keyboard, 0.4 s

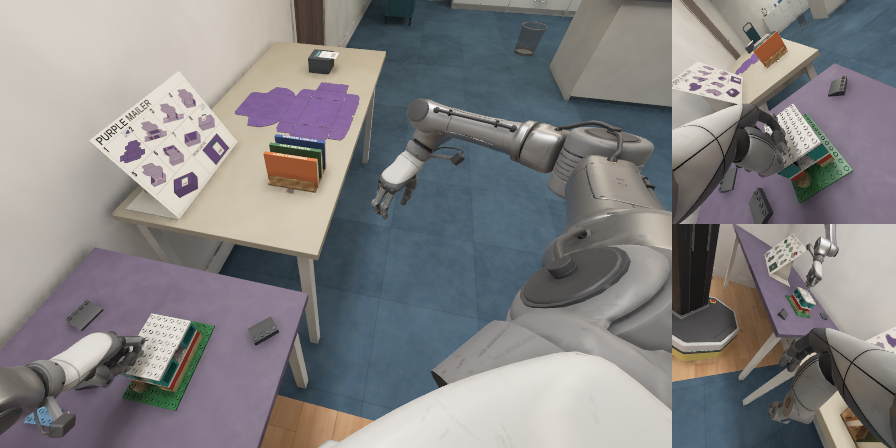R 157 615 598, 0 100 0, -84 0 -54, 57, tips 13 14 134, 25 87 136, 7 88 135, -11 43 71. L -408 657 191, 0 100 0, -21 0 -98, 0, tips 25 -74 101, 25 -67 114, 6 -43 75, -11 -41 65. Base. Camera 779, 0 75 66, 100 0 0

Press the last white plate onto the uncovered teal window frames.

R> x1 L> d1 f16 s1 thumb 0 1 -2 index 0 -1 1 middle 0 -1 -3
